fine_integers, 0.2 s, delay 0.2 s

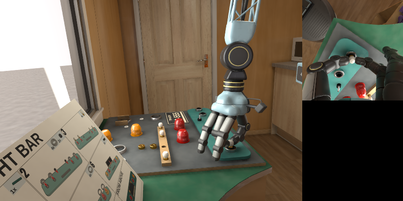R 467 196 48, 6 10 -99, 72 69 11, 13, tips 0 -21 157, 30 95 176, 0 15 160, -30 94 176. Base. Camera 550 847 381, 24 -94 -26, -97 -22 -9
46714,19563,4831,12181,28712,1737,1269,0,-2058,15728,3034,9492,17603,0,1541,16019,-3034,9424,17623,0,0,0

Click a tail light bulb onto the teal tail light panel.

46737,19561,5227,12218,28802,976,1550,0,-2255,15660,3034,9469,17613,0,1627,16000,-3034,9416,17630,11,0,-1
